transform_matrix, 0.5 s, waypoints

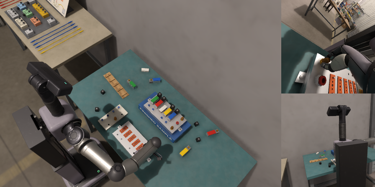R 317 -396 899, 0 0 -100, -97 25 0, 5, tips 12 27 104, 13 52 106, 6 37 59, -9 34 52. Base. Camera 65 -663 2323, 33 39 -86, 81 -59 4
matrix: -0.254 -0.967 0.002 0.317 -0.967 0.254 0.003 -0.396 -0.004 -0.001 -1.000 0.899; gripper: 0.005; thumb: 0.012 0.027 0.104; index: 0.013 0.052 0.106; middle: 0.006 0.037 0.059; ring: -0.009 0.034 0.052
base: 0.000 0.000 0.000

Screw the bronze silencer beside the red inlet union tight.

matrix: -0.910 -0.414 0.004 0.317 -0.414 0.910 0.000 -0.397 -0.004 -0.002 -1.000 0.899; gripper: 0.000; thumb: 0.014 0.045 0.098; index: 0.017 0.031 0.098; middle: 0.006 0.037 0.056; ring: -0.009 0.034 0.050
